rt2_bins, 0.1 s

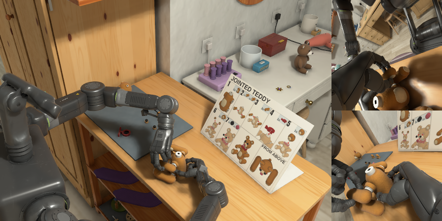R 544 13 41, -46 79 -40, 85 52 5, 28, tips 21 19 125, 14 79 125, 7 45 63, -10 43 56, -22 42 51. L 476 34 81, 11 -24 -96, 85 53 -3, 22, tips 16 -31 124, 25 -67 125, 6 -68 126, -10 -43 56, -22 -42 51. Base. Camera 27 -764 1028, 40 69 -61, 86 -51 -1

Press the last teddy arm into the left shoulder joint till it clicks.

0 126 127 128 128 128 128 225 128 129 128 128 127 127 128 128 128 128 128 128 128 128 128 130 128 128 128 128 128 237 128 127 127 128 130 127 128 130 127 128 128 128 128 128 128 128 128 128
